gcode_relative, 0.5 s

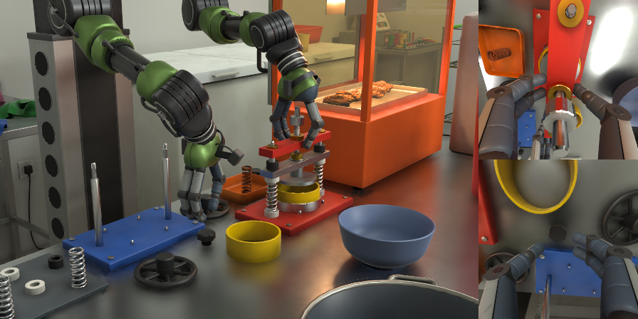R 537 -191 75, 0 -1 -100, 21 -98 0, 40, tips 0 -29 146, 12 28 147, -12 28 146. L 568 58 164, -1 0 -100, 100 0 -1, 34, tips 0 28 145, 12 -24 146, -12 -24 146. Base. Camera 1282 -932 488, -63 72 -29, 75 66 0

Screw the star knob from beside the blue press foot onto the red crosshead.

T1 G91 G1 X0.0 Y0.0 Z0.0 A0.0 B0.0 C0.0 S39.2
T2 G91 G1 X0.0 Y0.0 Z0.0 A0.0 B0.0 C0.0 S50.0
T2 M100 (thumb) 0.0 6.7 0.2
T2 M100 (index) 0.0 -7.6 0.1
T2 M100 (middle) 0.0 -7.5 0.1
